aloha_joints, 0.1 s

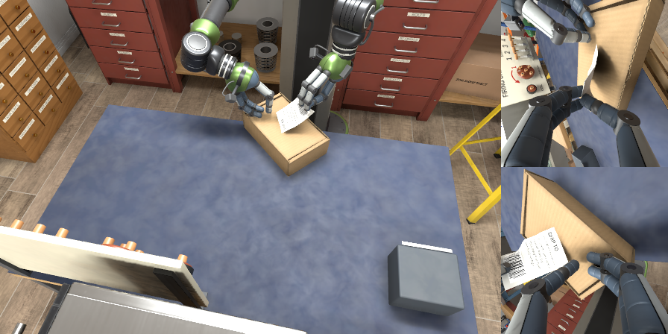R joints 3 -1 82 70 -89 81, 447 -67 84, 2 50 -87, 0 -87 -50, 11, tips 0 -16 145, 12 12 146, -12 12 146. L joints -21 -14 111 -1 -87 -18, 453 53 137, 62 -44 -65, -47 45 -76, 0, tips 0 2 140, 12 -7 144, -12 -8 145. Torso joints 782. Base. Camera 1080 101 764, -53 -18 -83, -27 96 -4
[-0.360, -0.247, 1.938, -0.018, -1.515, -0.319, 0.00, 0.000, 0.002, 0.140, 0.012, -0.007, 0.144, -0.012, -0.008, 0.145, 0.052, -0.013, 1.436, 1.218, -1.552, 1.405, 0.08, 0.000, -0.016, 0.145, 0.012, 0.012, 0.146, -0.012, 0.012, 0.146, 0.782, 0.000, 0.000, 0.000]

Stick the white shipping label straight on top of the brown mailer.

[-0.351, -0.240, 1.987, -0.019, -1.570, -0.321, 0.00, 0.000, -0.001, 0.140, 0.012, 0.000, 0.141, -0.012, 0.002, 0.141, 0.055, -0.008, 1.422, 1.221, -1.561, 1.408, 0.39, 0.000, -0.016, 0.145, 0.012, 0.050, 0.152, -0.012, 0.050, 0.151, 0.780, 0.000, 0.000, 0.000]
